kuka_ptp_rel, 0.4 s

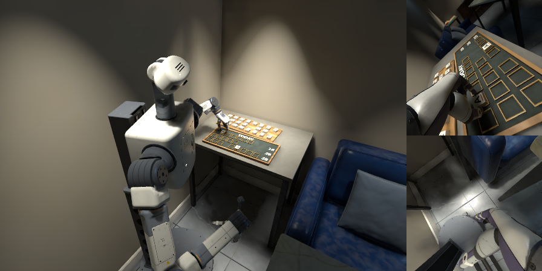R joints 15 29 -52 109 51 -84 54, 286 -30 722, -74 26 -62, 67 25 -70, 96, tips 15 -12 123, 21 106 124, 4 106 125, -13 107 122, -28 104 102. L joints -38 43 68 67 88 -86 -84, 158 716 800, 3 1 -100, -94 33 -2, 20, tips 14 -22 124, 15 -70 125, 6 -44 63, -10 -42 56, -22 -42 51. Torso joints 693. Base. Camera 371 -681 1672, -21 81 -54, 97 24 -2

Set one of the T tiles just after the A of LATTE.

R: PTP_REL {A1 0.08, A2 -0.12, A3 -0.04, A4 -0.11, A5 -0.02, A6 -0.07, A7 0.03}
L: PTP_REL {A1 3.34, A2 4.22, A3 -0.94, A4 -2.52, A5 -1.14, A6 3.14, A7 -4.32}
L: GRIP(26.0)
L: SET_thumb({thumb_x 0.0, thumb_y 1.4, thumb_z 0.0})
L: SET_index({index_x 0.0, index_y -3.8, index_z 0.0})
L: SET_middle({middle_x 0.0, middle_y 0.5, middle_z 8.1})
L: SET_ring({ring_x 0.1, ring_y 0.8, ring_z 5.4})
L: SET_little({little_x 0.2, little_y 1.8, little_z 5.5})
